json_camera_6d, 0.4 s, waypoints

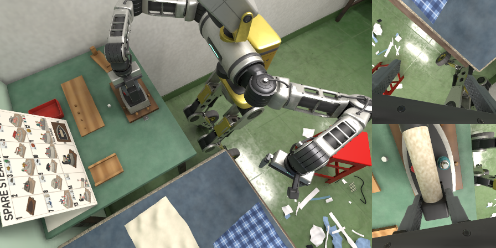R -224 -141 868, 2 43 90, 86 -46 20, 37. L 313 169 709, 2 43 90, -85 -48 24, 110. Base. Camera 863, -1 -43 -90
{"right": {"position": [-0.224, -0.141, 0.868], "rotation": [-0.502, -0.777, 0.379, 0.864, -0.459, 0.204], "gripper": 0.037}, "left": {"position": [0.313, 0.169, 0.709], "rotation": [-0.534, 0.768, -0.354, -0.846, -0.477, 0.240], "gripper": 0.110}, "base": [0.000, 0.000, 0.000]}

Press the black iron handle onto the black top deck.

{"right": {"position": [-0.223, -0.145, 0.865], "rotation": [-0.510, -0.773, 0.377, 0.860, -0.466, 0.207], "gripper": 0.027}, "left": {"position": [0.313, 0.169, 0.708], "rotation": [-0.534, 0.768, -0.355, -0.846, -0.477, 0.240], "gripper": 0.110}, "base": [0.000, 0.000, 0.000]}
